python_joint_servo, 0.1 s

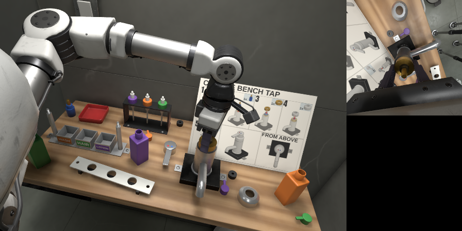R joints -17 111 88 106 70 86 -166, 613 -296 137, 0 0 -100, -97 23 0, 46. Torso joints 548. Base. Camera 169 -269 557, 77 13 -62, 22 -97 8
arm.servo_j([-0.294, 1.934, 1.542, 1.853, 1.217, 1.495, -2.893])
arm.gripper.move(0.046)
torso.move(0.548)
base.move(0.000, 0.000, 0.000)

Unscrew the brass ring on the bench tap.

arm.servo_j([-0.294, 1.935, 1.540, 1.850, 1.215, 1.498, -2.891])
arm.gripper.move(0.058)
